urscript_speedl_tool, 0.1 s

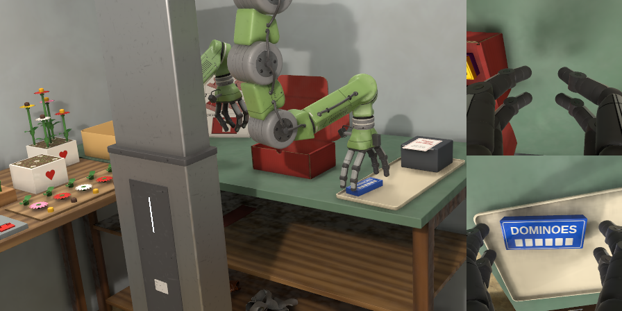R 323 589 1620, 0 100 -1, 77 0 63, 126, tips 19 -72 146, 18 72 146, -18 72 146, -18 -72 146. L -40 499 1996, 12 99 4, -76 7 64, 30, tips 18 23 147, 18 -23 147, -18 -23 147, -18 23 146. Base. Camera 629, -3 29 96, 100 9 0

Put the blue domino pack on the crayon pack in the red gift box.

speedl(in_tool([0.002, 0.001, 0.056, 0.00, 0.00, 0.00]), a=5) # right
rq_move(0) # right
set_thumb([0.000, 0.000, 0.000]) # right
set_index([0.000, 0.000, 0.000]) # right
set_middle([0.000, 0.000, 0.000]) # right
set_ring([0.000, 0.000, 0.000]) # right
speedl(in_tool([0.000, 0.000, 0.000, 0.00, 0.00, 0.00]), a=5) # left
rq_move(194) # left
set_thumb([0.000, 0.000, 0.000]) # left
set_index([0.000, 0.000, 0.000]) # left
set_middle([0.000, 0.000, 0.000]) # left
set_ring([0.000, 0.000, 0.000]) # left
set_base([0.000, 0.000, 0.00])
